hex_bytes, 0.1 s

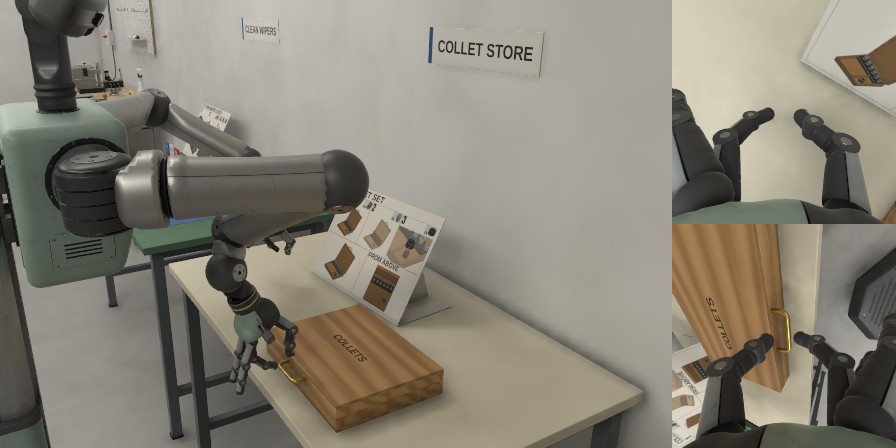R -118 680 1089, 38 91 20, -79 42 -44, 22, tips 0 -21 144, 23 102 129, 0 19 147, -23 100 131. L -164 678 1669, 24 88 41, 86 0 -51, 22, tips 0 21 145, 23 -102 129, 0 -19 146, -23 -103 129. Base. Camera 788, 0 34 94, 100 1 0

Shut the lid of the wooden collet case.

8797C2772800800800D2C800800800800800800800800800800800800800800800800800800D31800800800800800800800800800800800800800800800
